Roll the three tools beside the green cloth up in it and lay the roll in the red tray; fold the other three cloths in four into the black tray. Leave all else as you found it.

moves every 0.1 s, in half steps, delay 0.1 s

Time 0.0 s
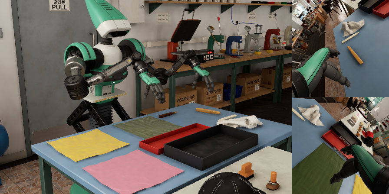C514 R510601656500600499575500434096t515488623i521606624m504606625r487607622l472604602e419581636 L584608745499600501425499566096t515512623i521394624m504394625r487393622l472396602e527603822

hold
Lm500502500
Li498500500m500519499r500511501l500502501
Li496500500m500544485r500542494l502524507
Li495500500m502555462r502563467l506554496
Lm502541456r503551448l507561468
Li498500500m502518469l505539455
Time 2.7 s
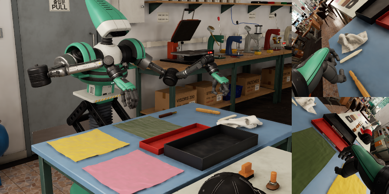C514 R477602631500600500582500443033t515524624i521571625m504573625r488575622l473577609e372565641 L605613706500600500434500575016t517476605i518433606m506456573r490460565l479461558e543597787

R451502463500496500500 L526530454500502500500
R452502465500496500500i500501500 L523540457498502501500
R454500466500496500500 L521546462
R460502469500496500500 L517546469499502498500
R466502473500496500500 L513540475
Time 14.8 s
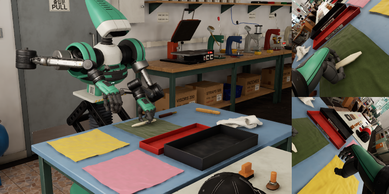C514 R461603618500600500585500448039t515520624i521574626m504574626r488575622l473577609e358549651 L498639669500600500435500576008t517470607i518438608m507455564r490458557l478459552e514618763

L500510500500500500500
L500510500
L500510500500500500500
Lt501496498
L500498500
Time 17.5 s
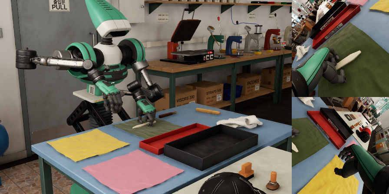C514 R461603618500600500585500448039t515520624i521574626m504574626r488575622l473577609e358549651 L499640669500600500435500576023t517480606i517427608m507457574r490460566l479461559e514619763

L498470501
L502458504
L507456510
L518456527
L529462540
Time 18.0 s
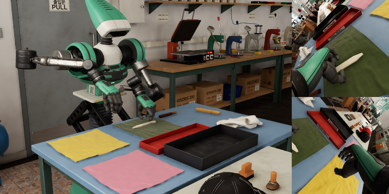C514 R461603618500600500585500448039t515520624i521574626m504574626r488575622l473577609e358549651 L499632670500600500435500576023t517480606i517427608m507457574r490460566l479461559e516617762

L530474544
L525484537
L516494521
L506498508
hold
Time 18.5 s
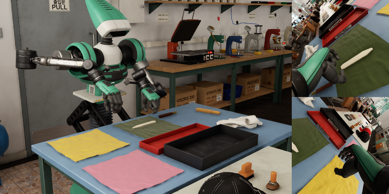C514 R461603618500600500585500448039t515520624i521574626m504574626r488575622l473577609e358549651 L505627679500600500435500576023t517480606i517427608m507457574r490460566l479461559e519618768

hold
hold
Lt500501504i500496506m499500504
Lt501510513i501486515m499498521
Lt500521517i502475516m498477542
Lt500528512i504474509m500445544
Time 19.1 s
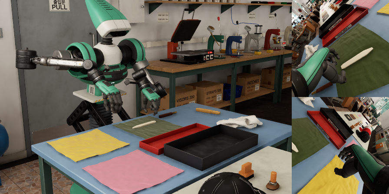C514 R461603618500600500585500448039t515520624i521574626m504574626r488575622l473577609e358549651 L505627679500600500435500576042t518490619i517411623m505454598r490460566l479461559e519618768

Lt501522504i506486502m501447528
Lt498511500i505496500m502463509
Lt498505499i503498499m501482500
hold
hold
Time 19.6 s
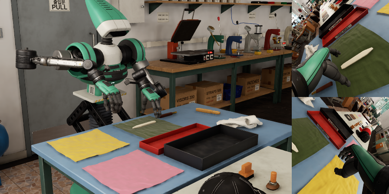C514 R461603618500600500585500448039t515520624i521574626m504574626r488575622l473577609e358549651 L505627679500600500435500576096t515512623i523395624m506395625r490460566l479461559e519618768

L505498507t500496501i500506501m500503500
L511496515t500491501i500513501m500509500
L519494524t500488501i500516501m500512500
L526492530t500487500i500513500m500512500e520494531
L531492536t499488500i500513500m500512500
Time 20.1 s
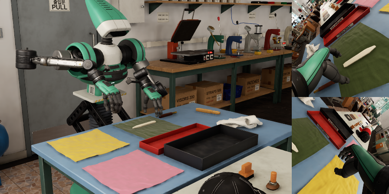C514 R461603618500600500585500448039t515520624i521574626m504574626r488575622l473577609e358549651 L509626683500600500435500576076t516500624i523411625m506406625r490460566l479461559e521617772

L535490539t499487500i500513500m500512500
L535494544500500500500t500486500i500506500m500512500
L536494543i500505500m500511500
L536496543t500498500i500502500m500501500r500500499
L536496541t500495500i500506500m500502500r500500497l500500498
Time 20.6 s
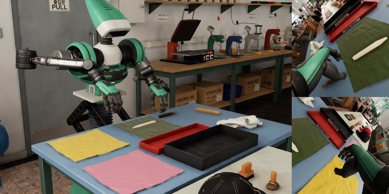C514 R461603618500600500585500448039t515520624i521574626m504574626r488575622l473577609e358549651 L518624694500600500434500576045t515483624i523423625m506422625r490460566l479461559e526616785

L534498542t500498500i500501500m500502500r500499500l500499500
L534500542t500497500i500501500
L534500542t500501500i500499500r500500502l500500501
L533502540t500501500m500501500
L529510535e509482555
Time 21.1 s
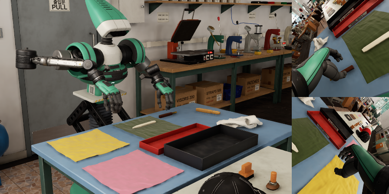C514 R461603618500600500585500448039t515520624i521574626m504574626r488575622l473577609e358549651 L527625705500600500434500575042t515482624i523425625m506424625r490460566l479461559e528613799

L526516528499500498500
L519516522
L514510516
L506504508
hold
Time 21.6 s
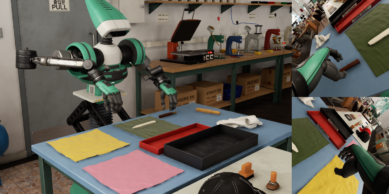C514 R461603618500600500585500448039t515520624i521574626m504574626r488575622l473577609e358549651 L531628710500600500434501575042t515482624i523425625m506425625r490460566l479461559e528610808

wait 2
L500506500t500499500m500501500
L500512500t500495500i500502500m500502500r500500499
L501520502t500498500
L503524501t500498500i500501500
L503526503t500494499i500503500m500504499r500500498l500500499
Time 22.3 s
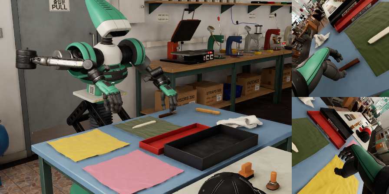C514 R461603618500600500585500448039t515520624i521574626m504574626r488575622l473577609e358549651 L531631710500600500434501575038t515479624i523427625m506426625r490460566l479461559e527610810

L502526504501500502500t500499500i501500500m500501500r500500501l501500500
L501520502t500495500i500502500m500502500r500500499l500500499
L500514500t500502500r500500501l500500501
L500508500i500501500
hold
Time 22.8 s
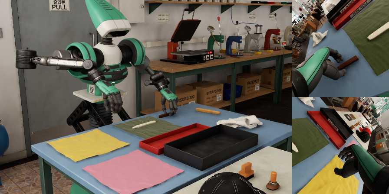C514 R461603618500600500585500448039t515520624i521574626m504574626r488575622l473577609e358549651 L531636710500600500434500575032t515476624i524429625m506429625r490460565l478461559e526611811

hold
hold
Lt500496500i500504500m500505500
hold
Li500504500m500505500
Lt500497500i500504500m500505500
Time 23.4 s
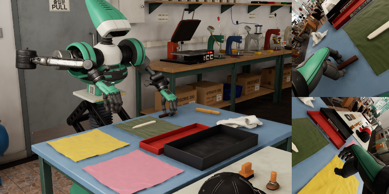C514 R461603618500600500585500448039t515520624i521574626m504574626r488575622l473577609e358549651 L531636710500600500434500575026t515474624i524433625m506434625r490460566l478461560e526611811

Lt500497500i500504500m500505500
Lt500497500i500504500m500505500
Lt500497500i500504500m500505500
Lt500496500i500504500m500505500
Li500505500m500505500
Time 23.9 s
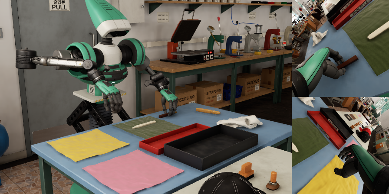C514 R461603618500600500585500448039t515520624i521574626m504574626r488575622l473577609e358549651 L531636710500600500434500575015t515470624i524439625m506441625r490460566l478461560e526611811

Lt500501500i500505500m501500500
Li500505500
Lt500496499i499501499m500502499
Lt501489498i499502499m499505498r500500499l501500499
Lt501484496i499504498m499508497r500500497l501500497
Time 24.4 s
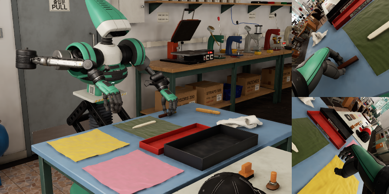C514 R461603618500600500585500448039t515520624i521574626m504574626r488575622l473577609e358549651 L531636710500600500434500575013t515470624i524442625m506443625r490460566l479461560e526611811

Lt501485496i499506498
Li499507498m500508497r500500497l501500497
Lr500500497l501500497
Lt501486496
Lr500500497l500500498
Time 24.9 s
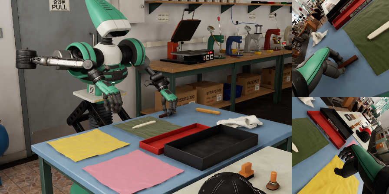C514 R461603618500600500585500448039t515520624i521574626m504574626r488575622l473577609e358549651 L531636710500600500434500575011t516469624i524443625m507443625r490460561l480461555e526611811

Lr500500497l500500498
hold
L500494500
L500484500r500499498l500499499
L499474498
L498472495
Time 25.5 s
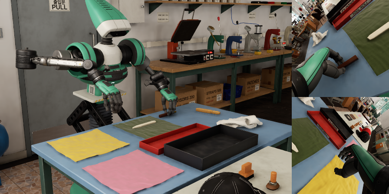C514 R461603618500600500585500448039t515520624i521574626m504574626r488575622l473577609e358549651 L531634710500600500434500575011t515469624i524443625m507443625r491460557l479460552e527611810

L491474484r499499499l500499499
L483478471
L474482455
L464486444r500498499l500499499
L458490435
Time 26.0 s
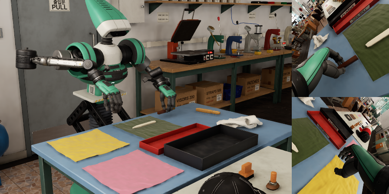C514 R461603618500600499585500448039t515520624i521574626m504574626r488575622l473577609e358549651 L527629703500600500434500575011t515469624i524443625m507443625r490459556l478459551e527614797

L457494432
L457496432
L459498437
L461500441500498500500e485500432
L464502444e485498437
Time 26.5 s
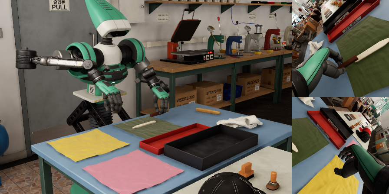C514 R461603618500600499585500448039t515520624i521574626m504574626r488575622l473577609e358549651 L517627686500600500434500575011t515469624i524443625m507443625r490457556l478458550e523617776

L464504444e482498440
L462506444498498501500
L466506447
L472508456498498501500
L478508466500498500500
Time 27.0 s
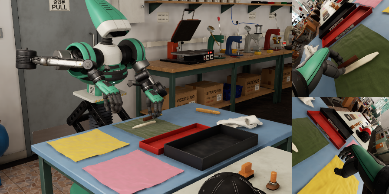C514 R461603618500600500585500448039t515520624i521574626m504574626r488575622l473577609e358549651 L508629672500600500433500574011t515469624i524443625m507443625r490457556l478458550e518616762

L482506475
L489504485
hold
L500500500
hold
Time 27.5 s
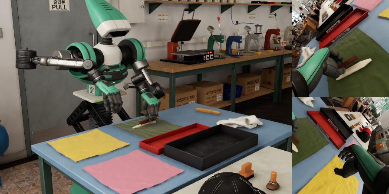C514 R461603618500600500585500448039t515520624i521574626m504574626r488575622l473577609e358549651 L505630667500600500432500574011t515469624i524443625m507443625r490457556l478458550e516616759

hold
L498502496
L495506493
L491510491498502501500
L488512488498504501500
L489512490498504501500
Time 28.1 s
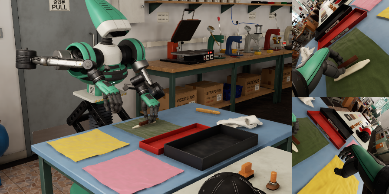C514 R461603618500600500585500448039t515520624i521574626m504574626r488575622l473577609e358549651 L503632665500600500433500575011t515469624i524443625m507443625r490457556l478458550e515616759

L491508491500504500500
L496504495
hold
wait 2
L500502500
L500504500
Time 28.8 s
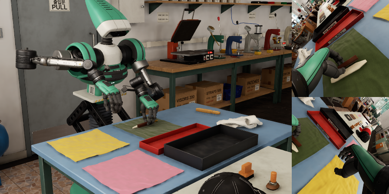C514 R461603618500600500585500448039t515520624i521574626m504574626r488575622l473577609e358549651 L502634664500600500435500576011t515469624i524443625m507443625r490457556l478458550e514616758

L500506500
L500498500
hold
hold
hold
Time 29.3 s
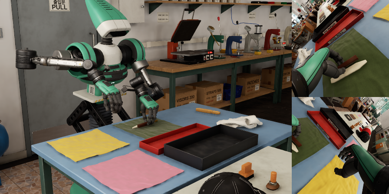C514 R461603618500600500585500448039t515520624i521574626m504574626r488575622l473577609e358549651 L502634664500600500435500576011t515469624i524443625m507443626r490457556l478458550e514616758

hold
hold
hold
Lt500487496i499505498
L499498503t500494498i499502499m499503498
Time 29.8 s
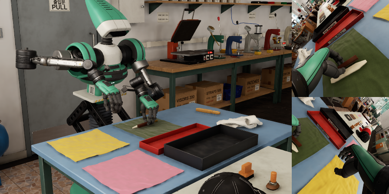C514 R461603618500600500585500448039t515520624i521574626m504574626r488575622l473577609e358549651 L502634664500600500435500576011t515469624i524442625m507443626r490457556l478458550e514616758

Lt500501500i500499500m500499500
Lt500501500i500499500
Lt500501500i500498500m500498500
Lt500502500i500498500m500498500
Lt500504500i500496500m500496500
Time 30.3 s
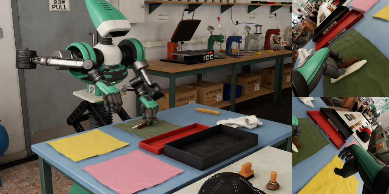C514 R461603618500600500585500448039t515520624i521574626m504574626r488575622l473577609e358549651 L502634664500600500435500576015t515471624i524440625m507441626r490457556l478458550e514617758

Li500493500m500492500r500502504l500502504
Lt500501500i500495500m500494500r500501503l500501503
Lt500499500r500502507l501502506
Li500499500r500501504l501501503
Lt500501500i500498500m500498500l500500502
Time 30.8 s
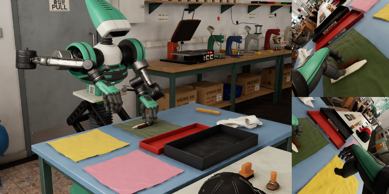C514 R461603618500600500585500448039t515520624i521574626m504574626r488575622l473577609e358549651 L502633664500600500435500576025t515474624i524434625m507434626r490459561l478460555e514617758

L500498500r500500502l500500502
Li500498500m500498500r500500502
L500494500t500503500i500497500m500497500r500500502
L500490500t500502500r500500502l501500502
L500482500t500504500i500496500m500496500r500500502
L500478500t500502500i500498500m500498500
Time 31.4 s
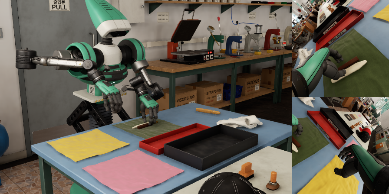C514 R461603618500600500585500448039t515520624i521574626m504574626r488575622l473577609e358549651 L502632664500600500435500576031t515476624i524430625m507430626r490460565l479461559e514616757

L500472500t500505500i500495500m500496500
L500470500
L500478500
hold
hold
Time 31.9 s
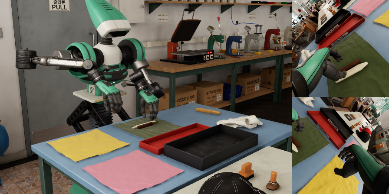C514 R461603618500600500585500448039t515520624i521574626m504574626r488575622l473577609e358549651 L502626664500600500435500576041t515481624i524425626m507425626r490460566l479461560e515615755

hold
L507498506500502500500t500502500i500498500m499497500
L514496511500504500500
L521492517500508500500t500502500
L527490521500510500500e535490526
L534490527499512498500e552482534
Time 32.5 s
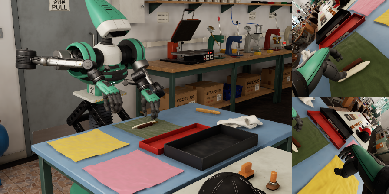C514 R461603618500600500585500448039t515520624i521574626m504574626r488575622l473577609e358549651 L505625666500600500438500578046t515483624i524423626m506422626r490460566l479461560e518614759

L540488531499514498500e549484542
L545486537500518500500e539490548
L551484541500520500500e535492555
L557486545500522500500e536490563
L561486545500524500500
